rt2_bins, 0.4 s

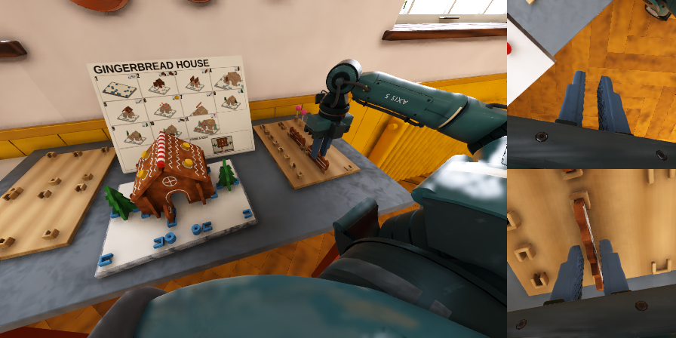R 340 -430 51, 0 0 -100, -24 -97 0, 19. L 348 390 292, 0 1 -100, -94 -35 0, 15. Base. Head -32 43. Camera 99 -44 363, 62 -39 -68, -53 -85 0

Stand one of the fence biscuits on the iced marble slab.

0 127 128 123 128 129 129 211 128 128 128 128 128 128 221 128 128 128 128 128
